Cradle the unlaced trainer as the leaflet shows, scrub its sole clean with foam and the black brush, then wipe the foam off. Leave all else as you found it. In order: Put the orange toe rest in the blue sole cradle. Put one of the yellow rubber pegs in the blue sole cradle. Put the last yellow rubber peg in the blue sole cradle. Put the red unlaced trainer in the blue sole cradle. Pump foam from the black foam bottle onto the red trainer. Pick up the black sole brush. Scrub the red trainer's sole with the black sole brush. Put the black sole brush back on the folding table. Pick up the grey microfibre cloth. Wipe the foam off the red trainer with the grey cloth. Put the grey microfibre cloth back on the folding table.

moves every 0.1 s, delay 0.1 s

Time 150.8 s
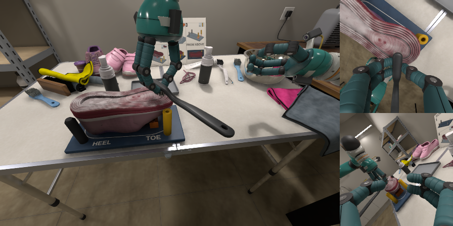C541 R550526330404496529520564574037t500472630i512526631m488526631e622507243 L492534312492599487575514565010t500515645i512488646m488488645e431477287 E494541

L484499494502474498500
L484499494503473498500
L484499494503473498500
L484500494502473498500
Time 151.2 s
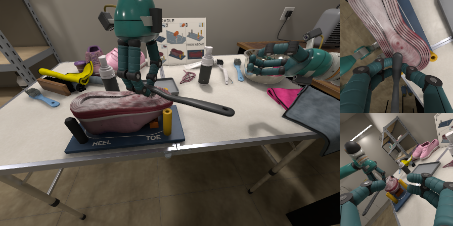C541 R550527330404496529520564574037t500472630i512526631m488526631e621507243 L485534309501600491543508590010t500515645i512488646m488488645e418479284 E494541

L484500494502474498500
L484499494502474499500
L485499494502474499500e479508488
L488499495502479498500
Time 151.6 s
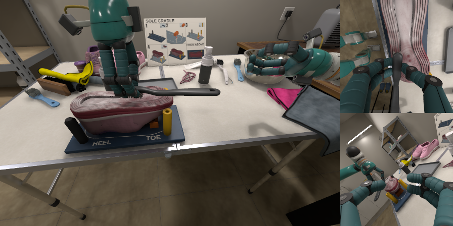C541 R550527330404496529520564574037t500472630i512526631m488526631e622507243 L478534307507600496504504600010t500515645i512488646m488488645e407482279 E494541

L491500496502485499500
L495500498501492500500t500478489m500516493
hold
hold
